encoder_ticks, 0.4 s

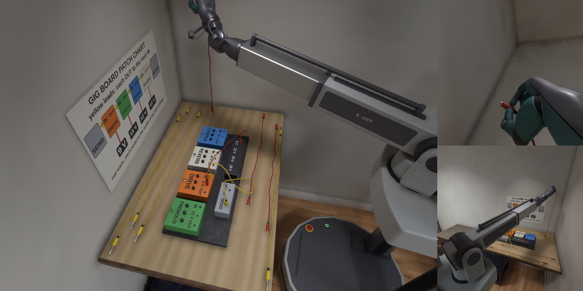R joints 15 98 259 -139 -37 138, 917 -315 614, 79 -61 -4, -5 -14 99, 0, tips 19 38 104, 19 58 104, 7 32 69, -8 29 64, -17 31 56. Torso joints 695. Base. Camera 454 648 902, 24 -65 -72, -94 -34 -1
2218,3165,259,470,1625,3613,0,19,38,104,19,58,104,7,32,69,-8,29,64,-17,31,56,695,0,0,2048

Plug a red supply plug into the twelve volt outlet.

2214,3126,256,525,1604,3492,0,20,49,96,20,51,100,7,33,69,-9,29,64,-16,31,57,695,0,0,2048
